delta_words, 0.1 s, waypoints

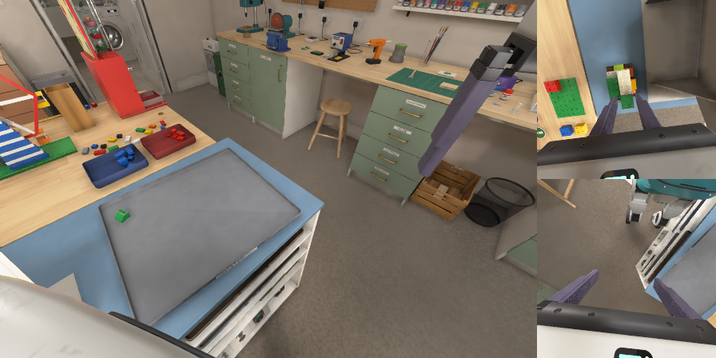R 269 180 183, 0 100 0, -94 0 34, 128. L -804 407 46, 0 100 0, 70 0 -71, 42. Base. Head 20 45. Camera 1368, 0 71 71, 100 0 0

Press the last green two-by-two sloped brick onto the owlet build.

R right 0 L right 66 up 6 away 65 cw 1 open 3 B500500500 E499500
